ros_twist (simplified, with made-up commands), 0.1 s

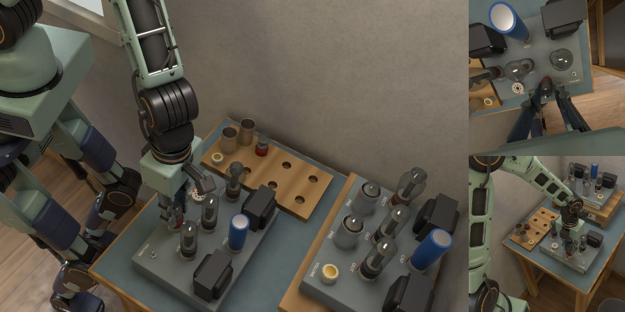R 401 -178 106, 2 0 -100, -30 -95 0, 26. Base. Camera 545 -605 833, -7 63 -78, 97 21 8

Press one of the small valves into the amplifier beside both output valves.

twist: {linear: {x: 0.000, y: 0.000, z: 0.000}, angular: {x: 0.00, y: 0.00, z: 0.00}}
gripper: {position: 0.041}
cmd_vel: {linear: {x: 0.000, y: 0.000}, angular: {z: 0.00}}
